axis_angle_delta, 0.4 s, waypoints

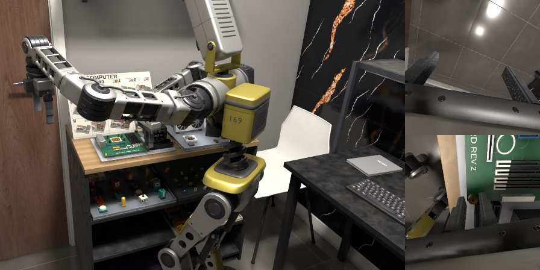R 388 -52 47, 0 0 -100, 93 -36 0, 23. L 433 443 332, 0 0 -100, -92 39 0, 110. Base. Camera -513 1184 798, 42 -81 -41, -87 -49 7

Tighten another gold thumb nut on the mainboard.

right position: 0.0 0.0 0.0; rotation: -0.46 0.12 -0.88 0.1; gripper: 1.8
left position: 0.0 0.0 0.0
base: 0.0 0.0 0.0
